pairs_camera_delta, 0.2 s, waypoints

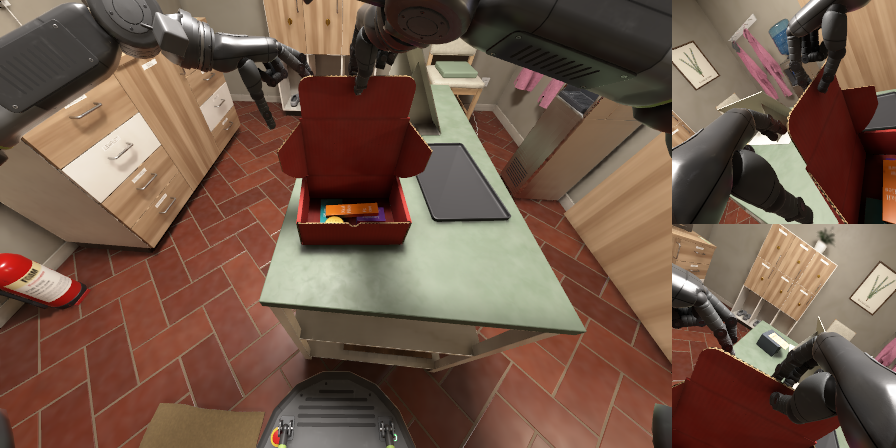R 39 -242 378, -13 25 96, 0 -97 26, 5, tips 15 35 125, 24 56 126, 6 55 126, -10 40 66, -22 39 60. L -86 -228 419, 43 45 78, -71 70 -1, 91, tips 15 6 125, 24 -100 126, 6 -99 126, -10 -41 66, -21 -39 60. Base. Head 0 41. Camera 445, 0 -62 -78

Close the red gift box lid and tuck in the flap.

R: position x=+1 y=+35 z=-3 rotation rx=+14.6 ry=-4.8 rz=+0.3 grip=-5 thumb thumb_x=+0 thumb_y=+8 thumb_z=-2 index index_x=-1 index_y=-6 index_z=-1 middle middle_x=+0 middle_y=-5 middle_z=-2 ring ring_x=+0 ring_y=+0 ring_z=+0 little little_x=+0 little_y=+0 little_z=-1 | L: position x=+0 y=+4 z=+10 rotation rx=+7.1 ry=+6.7 rz=+15.6 grip=-1 thumb thumb_x=+0 thumb_y=+0 thumb_z=+0 middle middle_x=+0 middle_y=+1 middle_z=+0 ring ring_x=+0 ring_y=+0 ring_z=-2 little little_x=+0 little_y=+0 little_z=+0 | base forward=+0 left=+0 turn_left=+0.0 | head pan=-0.1 tilt=+0.1
